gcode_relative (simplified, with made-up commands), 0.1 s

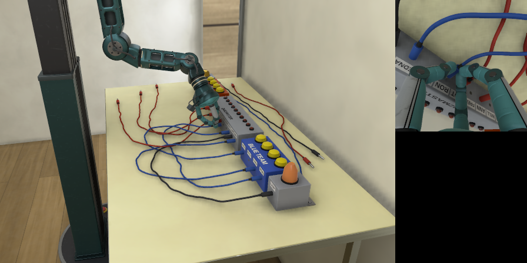R 415 -105 825, 27 1 -96, -22 97 -5, 4, tips 0 -18 152, 5 3 149, -6 4 149. Base. Camera 123 -1321 1417, 17 88 -45, 98 -19 -1

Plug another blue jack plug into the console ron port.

G91 G1 X3.8 Y0.3 Z1.4 A0.0 B-0.6 C-0.1 S26.4
